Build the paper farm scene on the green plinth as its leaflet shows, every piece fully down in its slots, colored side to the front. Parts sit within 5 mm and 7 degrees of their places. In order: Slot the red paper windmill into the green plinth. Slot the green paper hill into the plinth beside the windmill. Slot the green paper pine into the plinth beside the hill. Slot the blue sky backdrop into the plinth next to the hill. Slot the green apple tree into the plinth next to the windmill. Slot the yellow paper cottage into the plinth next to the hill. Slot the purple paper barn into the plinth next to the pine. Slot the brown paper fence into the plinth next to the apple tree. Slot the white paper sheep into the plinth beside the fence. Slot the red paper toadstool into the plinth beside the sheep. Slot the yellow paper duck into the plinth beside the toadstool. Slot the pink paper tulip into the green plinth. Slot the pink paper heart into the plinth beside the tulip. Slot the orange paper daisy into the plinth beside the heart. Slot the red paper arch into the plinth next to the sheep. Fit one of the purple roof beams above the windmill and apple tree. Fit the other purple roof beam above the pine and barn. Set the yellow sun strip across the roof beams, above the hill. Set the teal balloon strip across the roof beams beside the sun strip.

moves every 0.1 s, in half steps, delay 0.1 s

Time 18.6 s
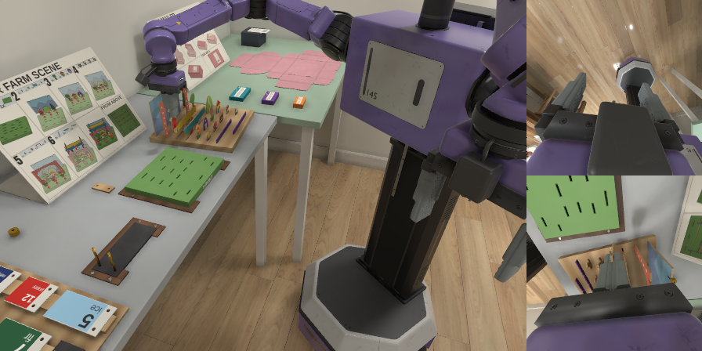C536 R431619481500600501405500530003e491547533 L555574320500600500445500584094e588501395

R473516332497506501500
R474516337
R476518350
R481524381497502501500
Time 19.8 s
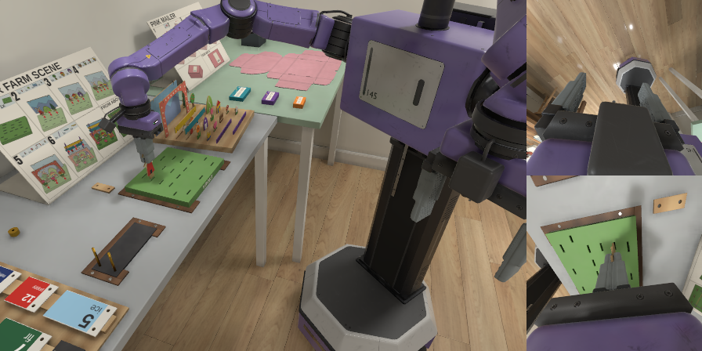C536 R425627441501600500406501533003e482552499 L555574320500600500445500584094e588501395

R499522502
R499522502
R499524502
R500524500
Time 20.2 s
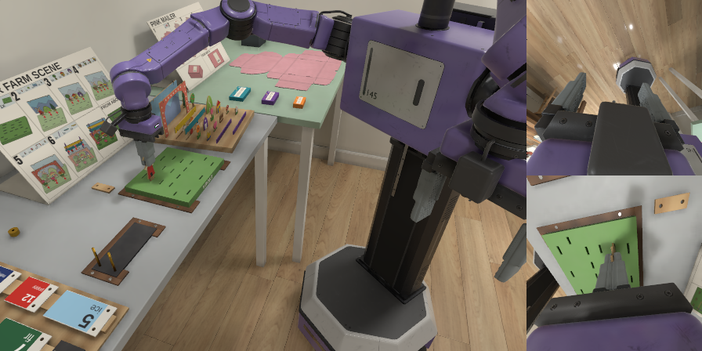C536 R424631442500600500406500533003e482553499 L555574320500600500445500584094e588501395

hold
hold
hold
hold
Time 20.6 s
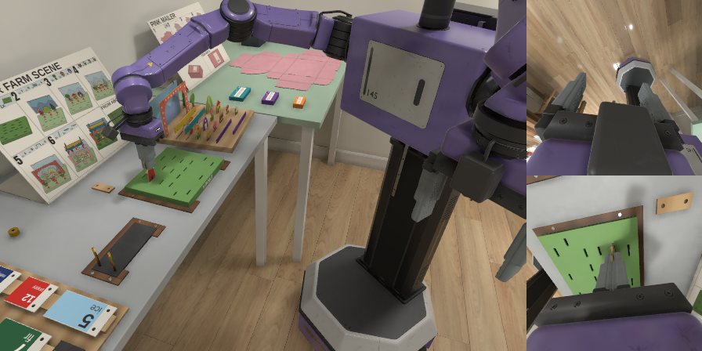C536 R424632442499600499406500533003e482554499 L555574320500600500445500584094e588501395

R500508500501502498513
hold
R498504499
hold
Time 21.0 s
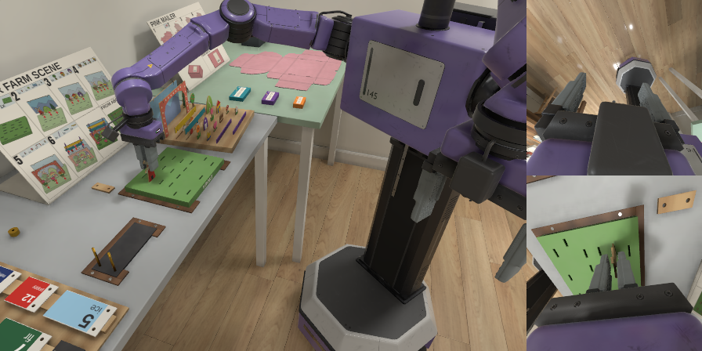C536 R424634442500600500406500534016e482555499 L555574320500600500445500584094e588501395

R500494500
R502482501
R501462503
R503436514
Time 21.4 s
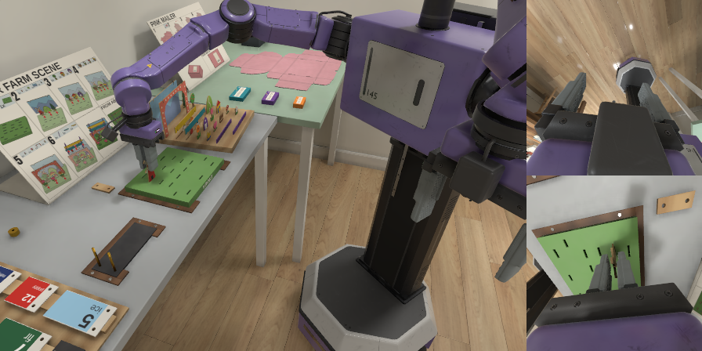C536 R424632442500600500406500534016e482554499 L555574320500600500445500584094e588501395

R509418531500498500500
R519428572
R529452611500496500500
R535480640501496498500
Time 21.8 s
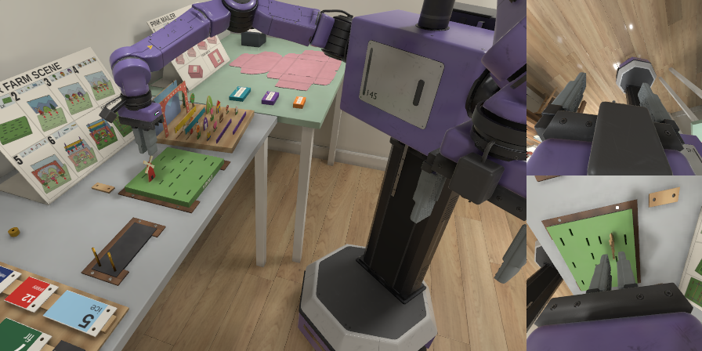C536 R426620448500600500406500533016e484546510 L555574320500600500445500584094e588501395

R539498652501496498500
R540506655501496498500
R541508653501494498500
R541508653
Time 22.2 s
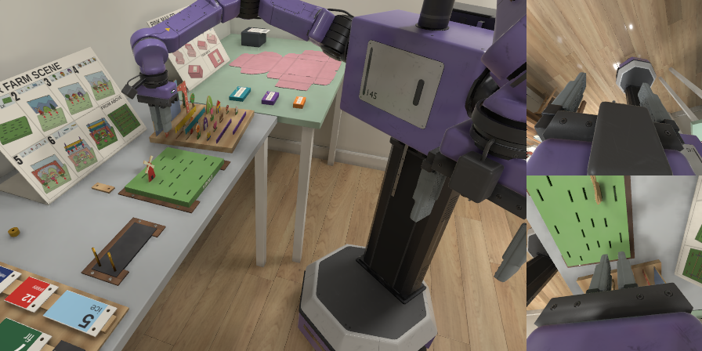C536 R432619473499600500405500531016e492547535 L555574320500600500445500584094e588501395

R541508653501494498500
R541510653
R541510653501494498500
R541512649501494498500e590656583
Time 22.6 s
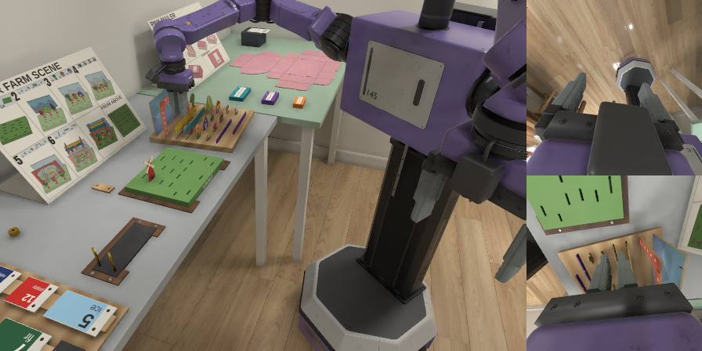C536 R438620499499600499404500528016e505561555 L555574320500600500445500584094e588501395

R542512647501494498500e590652557
R542512651504496498500
R541510656504496498500
R538510647
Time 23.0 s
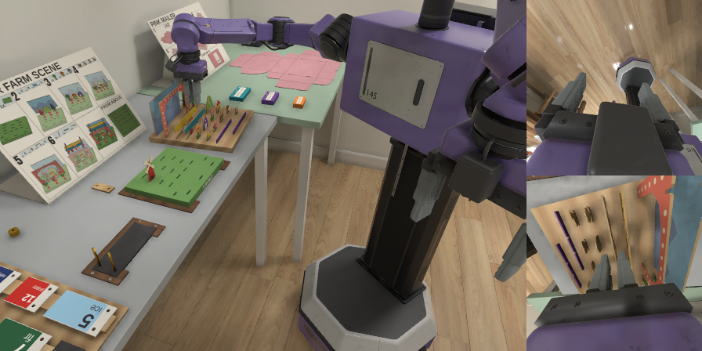C536 R445622523500600498403500525016e520583564 L555574320500600500445500584094e588501395

R534512633
R524518599
R517522564
R508518533
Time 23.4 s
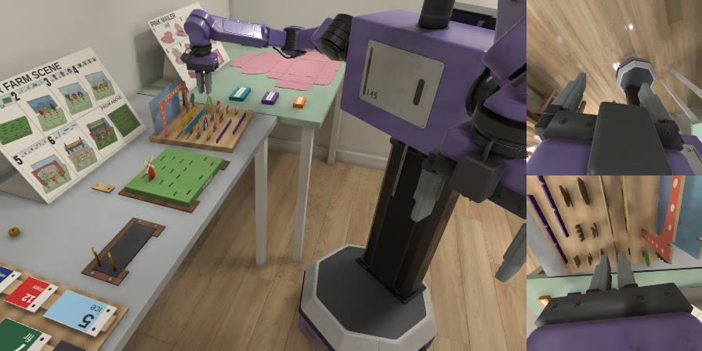C536 R450624543500600499403500524016e529587567 L555574320500600500445500584094e588501395

hold
hold
hold
hold
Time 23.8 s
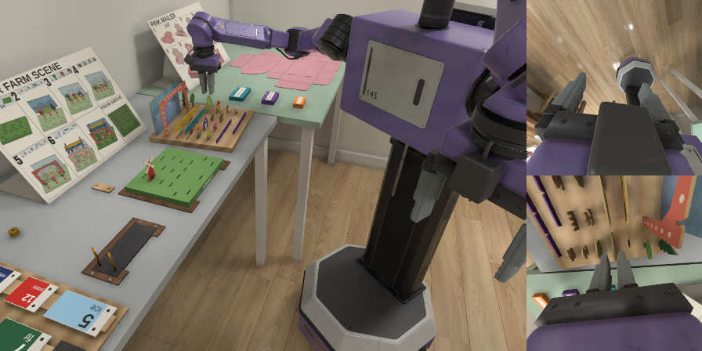C536 R451626546500600500403500524016e530588567 L555574320500600500445500584094e588501395

R500526500
R500550500502498501500
R500556500
R498542499
hold
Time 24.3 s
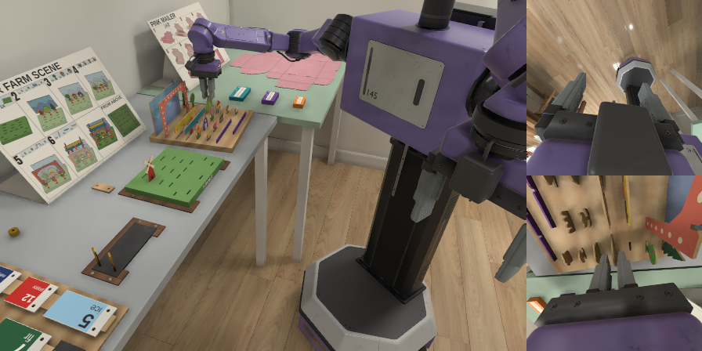C536 R451632546500600501403500523016e531590567 L555574320500600500445500584094e588501395

R500508500499500502484
hold
hold
hold
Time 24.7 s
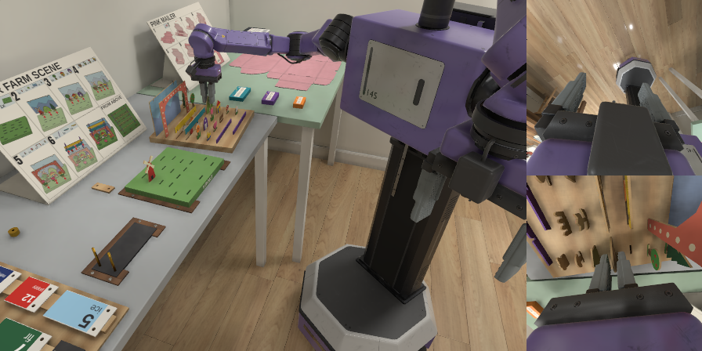C536 R451634546500600500403500523016e532591566 L555574320500600500445500584094e588501395

hold
hold
hold
hold
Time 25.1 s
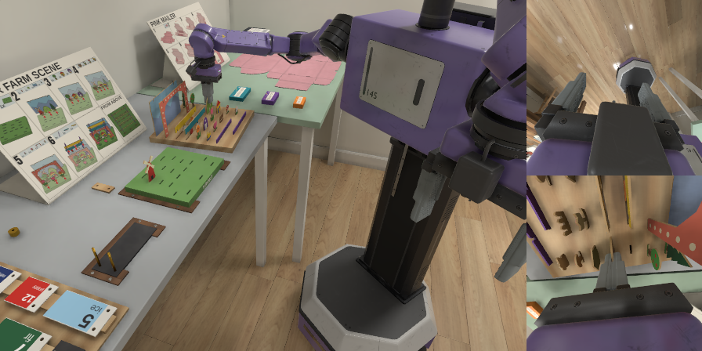C536 R451634546500600500403500523002e532591566 L555574320500600500445500584094e588501395

R500496500
R500480500
R500456500
R500418500
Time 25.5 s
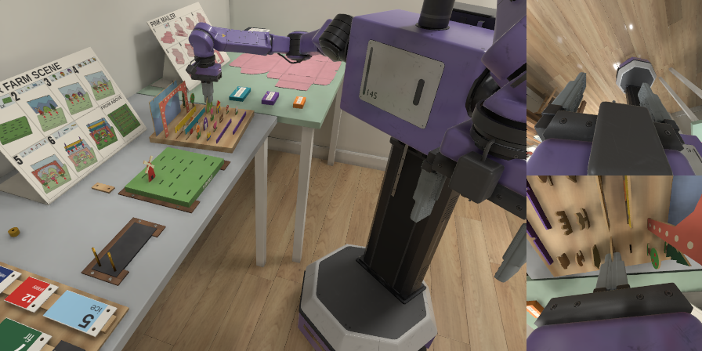C536 R451632546500600500403500523002e531590567 L555574320500600500445500584094e588501395

R498390492
R489390456501502498500
R480410413
R470450372499504497500
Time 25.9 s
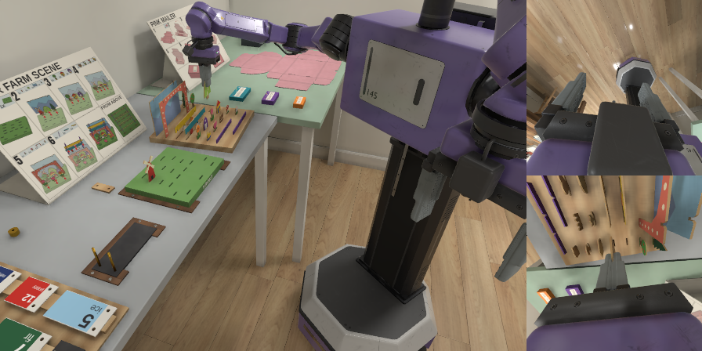C536 R449615541500600500403500524002e526582567 L555574320500600500445500584094e588501395

R465486350498506499500
R462512339
R463522337499506502500
R463526337499506502500
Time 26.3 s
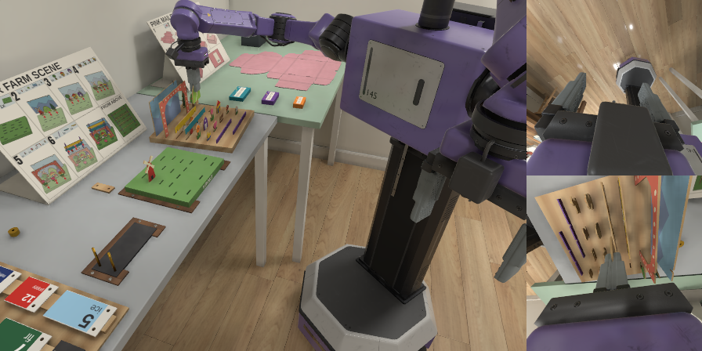C536 R444613518501600501403501526002e515575563 L555574320500600500445500584094e588501395

R462526339499508502500
R461528336496508502500
R460528334496508502500
R460530334496506502500
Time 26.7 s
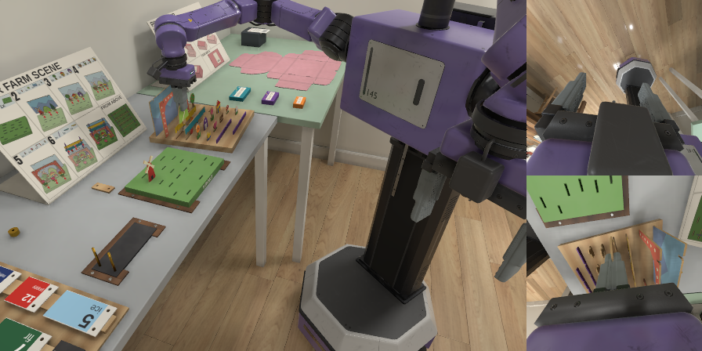C536 R437618488501600502405500530002e497552545 L555574320500600500445500584094e588501395

R460530334496506502500
R464532343
R469532358496504502500
R478538398
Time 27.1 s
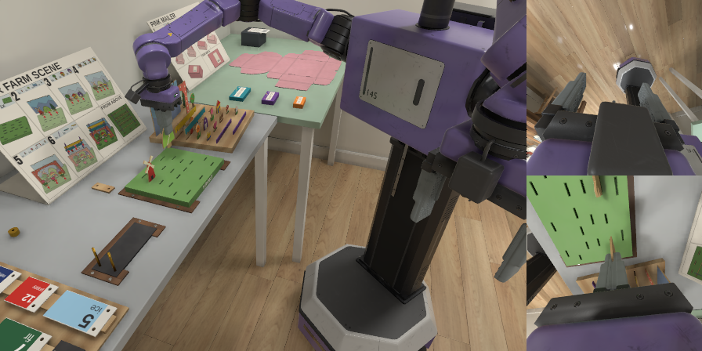C536 R431623462501600501405500533002e486548521 L555574320500600500445500584094e588501395

R487540441497502501500
R493532477
hold
hold
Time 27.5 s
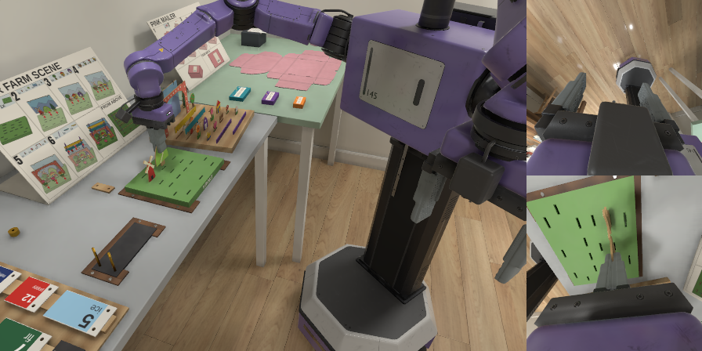C536 R429629455500600500406500533002e483551514 L555574320500600500445500584094e588501395

hold
hold
R499506502
R499514502
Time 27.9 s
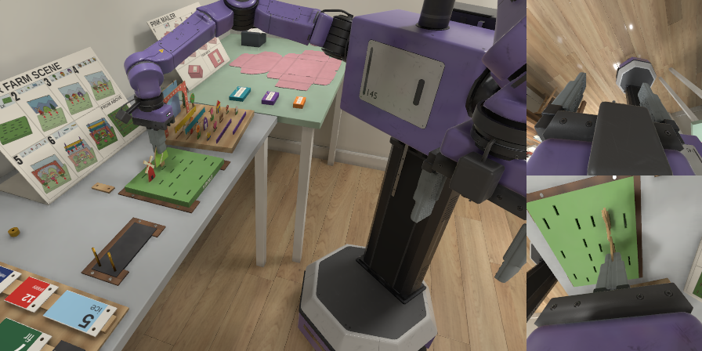C536 R429629454500600500406500533002e483551514 L555574320500600500445500584094e588501395

R499520502
R500522500
R500524500
R500524500
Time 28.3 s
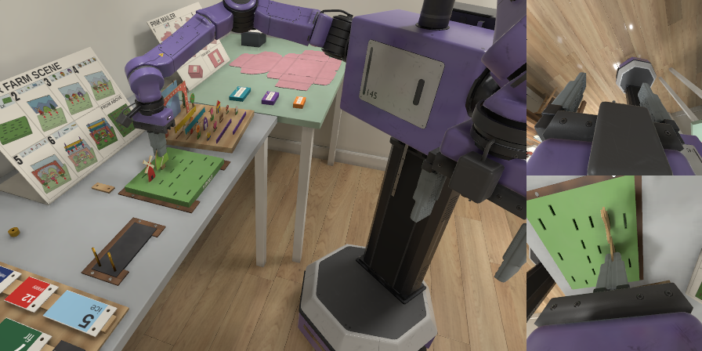C536 R429632455500600500406500533002e483552514 L555574320500600500445500584094e588501395

R500520500
hold
hold
hold
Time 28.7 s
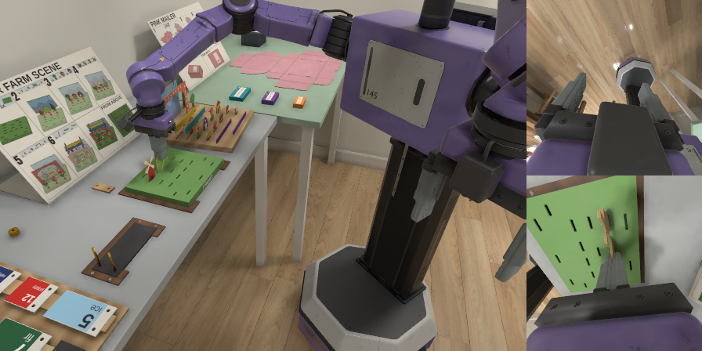C536 R429634455500600500406500533002e483553514 L555574320500600500445500584094e588501395

hold
R500504500500500500500
hold
hold
